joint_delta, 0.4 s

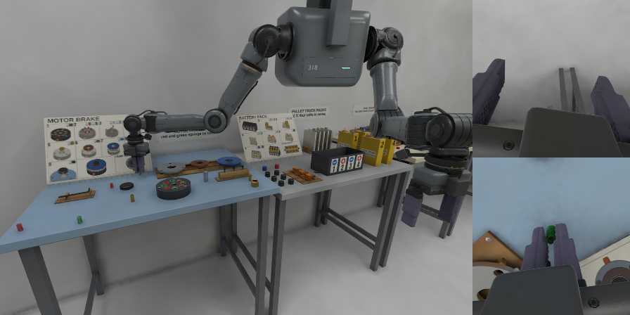R joints -8 26 110 66 -30 -93 -64, -79 -769 884, 0 0 -100, -23 -97 0, 11. L joints 26 -10 -26 75 13 -102 14, 534 26 944, 0 0 -100, 0 -100 0, 94. Torso joints 552. Base. Camera 906 -497 1238, -94 16 -31, 17 99 0

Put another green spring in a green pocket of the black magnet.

R588441508686469377504496 L500501500501500499499500 B500500500
